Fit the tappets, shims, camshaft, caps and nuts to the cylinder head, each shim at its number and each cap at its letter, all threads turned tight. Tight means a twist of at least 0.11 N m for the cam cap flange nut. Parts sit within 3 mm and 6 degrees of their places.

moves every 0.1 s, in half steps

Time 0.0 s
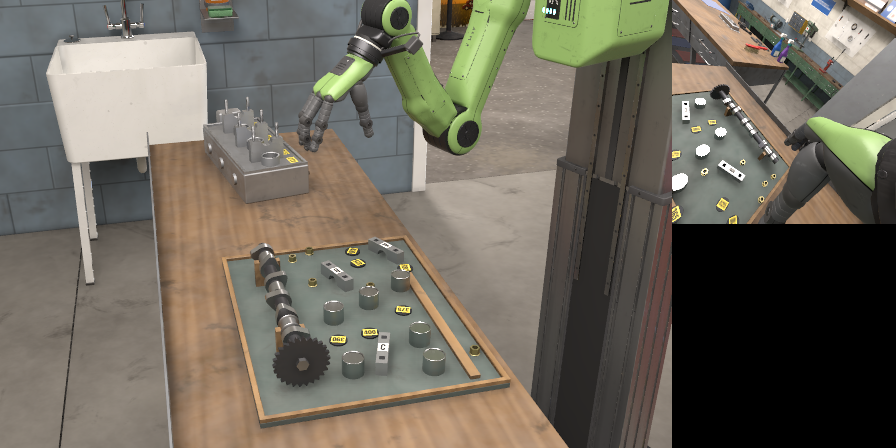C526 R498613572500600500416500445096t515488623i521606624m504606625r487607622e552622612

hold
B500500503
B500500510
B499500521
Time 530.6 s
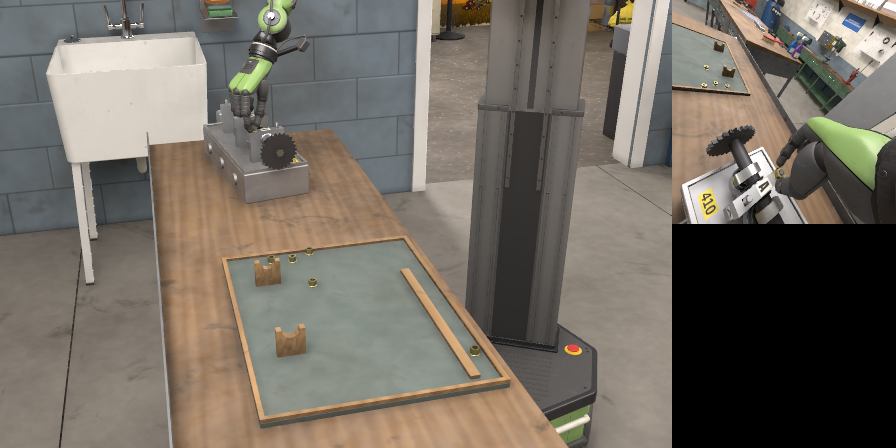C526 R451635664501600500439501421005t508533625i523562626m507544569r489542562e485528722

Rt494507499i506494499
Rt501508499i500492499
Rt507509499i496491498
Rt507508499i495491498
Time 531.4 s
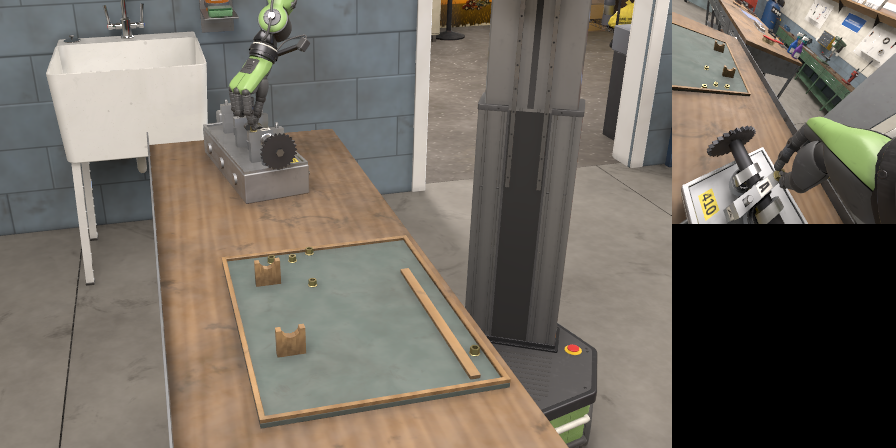C526 R452635664501600500439501421000t507539624i522555625m507544569r489542562e485528722

Rt510505498i497496498
Ri496495498
Rt509507498
Rt508507498
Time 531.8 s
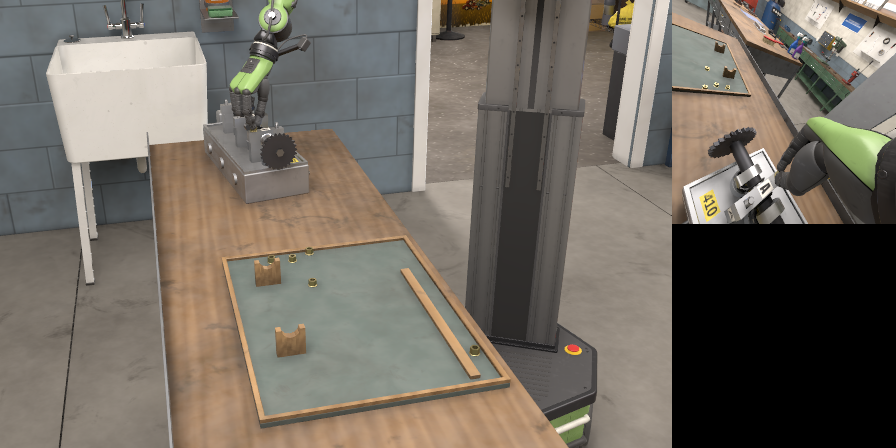C526 R452635663501600500439501421000t515540623i517555625m507544569r489542562e485528722

Ri499495498
Rt500493501i498506501
Rt500490501i498509501
Rt498490501i499509501
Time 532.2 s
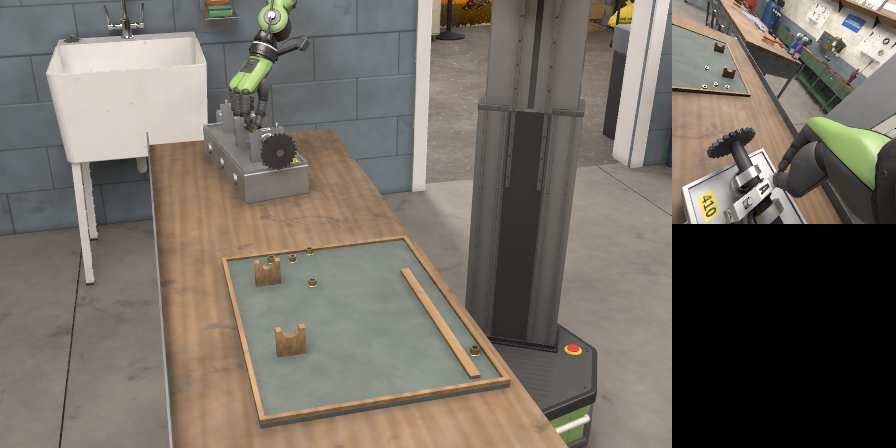C526 R452635663501600500439501421000t517537623i516557625m507544569r489542562e485528722

Rt494494501i504506501
Rt490500500i509500500
Rt488504500i511496500
Rt492506500i508494500
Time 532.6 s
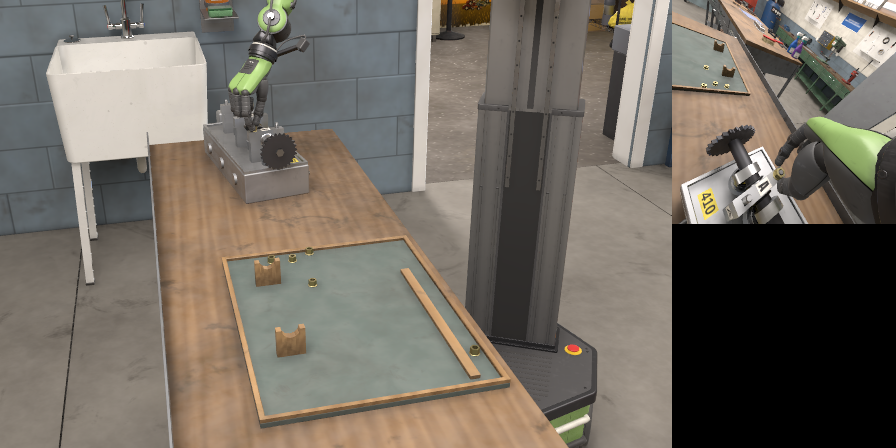C526 R451635664501600500439501421004t506534624i526560626m507544569r489542562e485528722

Rt498507500i502493499
Rt505509499i497491498
Rt507509499i495491498
Rt507505500i496495499
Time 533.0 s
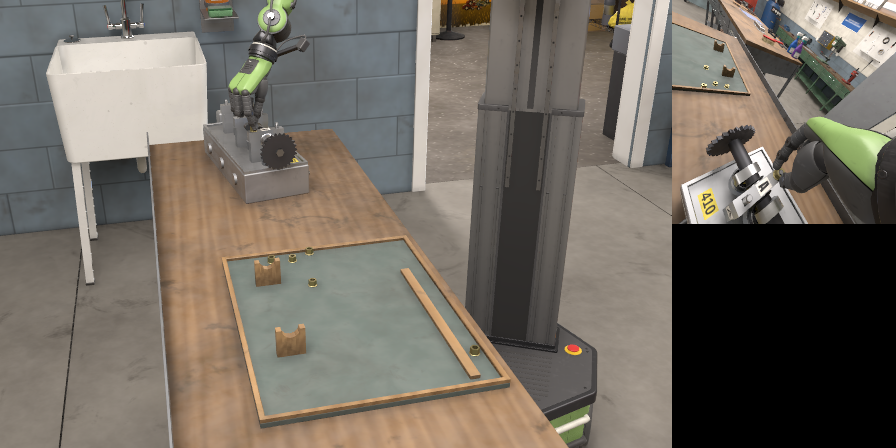C526 R451635664501600500439501421000t507540624i524554625m507544569r489542562e485528722

hold
Rt507505499i497496498
Rt508505498i497496498
Rt509505498i496496498
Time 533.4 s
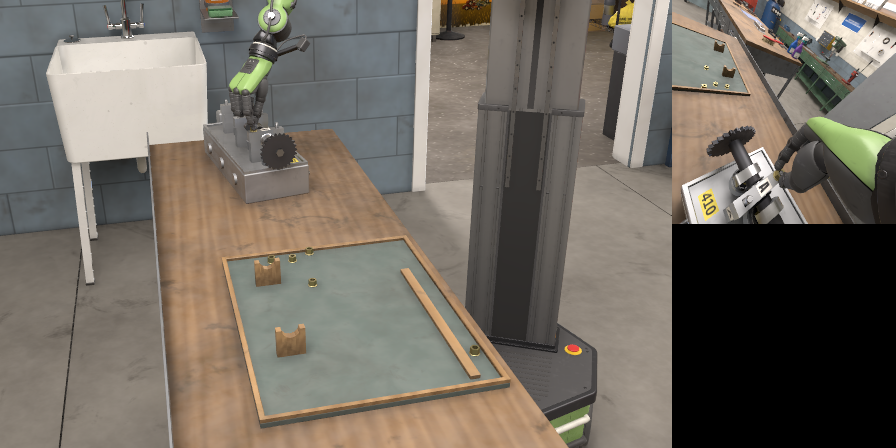C526 R451635664501600500439501421000t507539624i522555625m507544569r489542562e485528722

Rt510505498i496496498
Rt510506498i496495498
Rt510506498
hold
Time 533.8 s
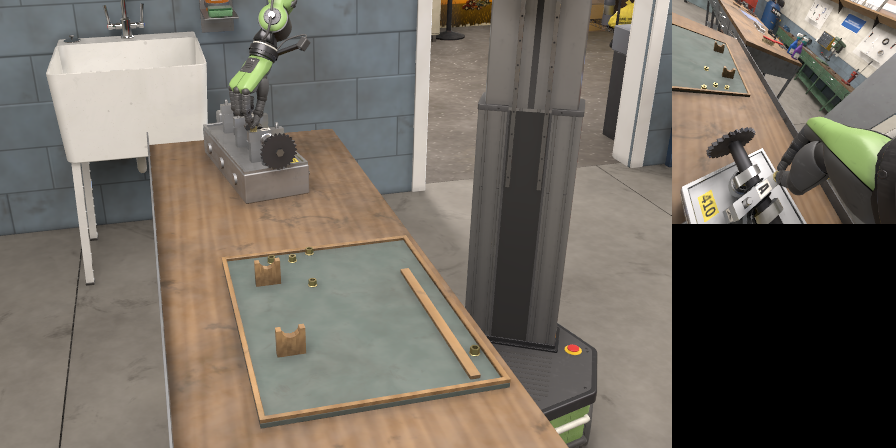C526 R452634663501600500439500421000t514542623i517554625m507544569r489542562e485528722

Rt503493501i499505501
Rt503491501i499509501
Rt502490501i498510501
Rt497493501i501507501
Rt492498500i507501500
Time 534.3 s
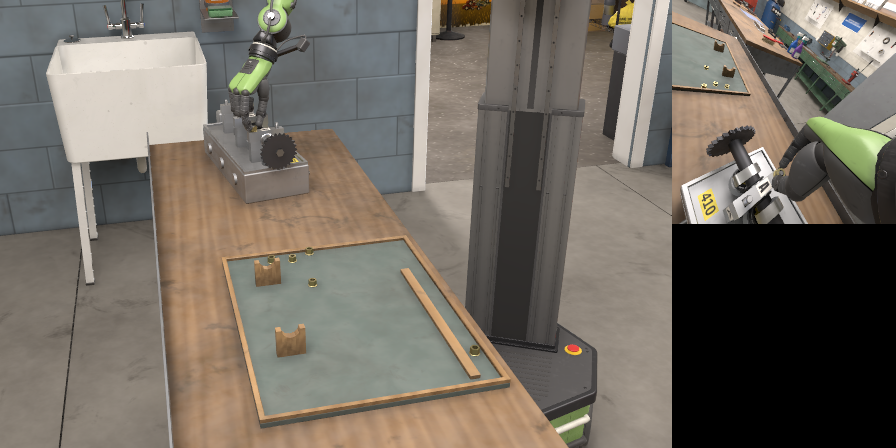C526 R451635664501600500439501421007t516532624i516563625m507544569r489542562e485528722

Rt488503500i510497500
Rt490505500i510495500
Rt495507500i504494499
Rt502508500i499492499
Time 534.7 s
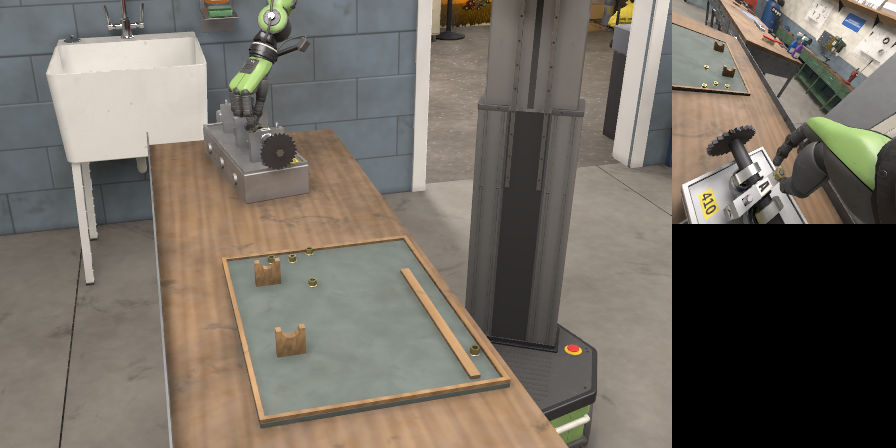C526 R451635664501600500439501421000t504536624i527559625m507544569r489542562e485528722

Rt507510499i496490498
Rt508506500i496493499
hold
Rt507504499i497496498
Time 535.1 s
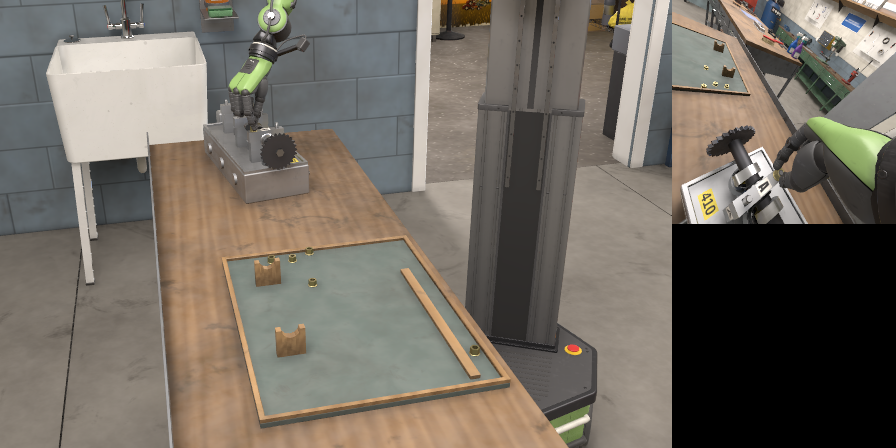C526 R451635664501600500439501421000t507539624i524555626m507544569r489542562e485528722

Rt508505499i497496498
Rt508505498i496496497
Rt509505498i496495498
Rt510505498i496495498
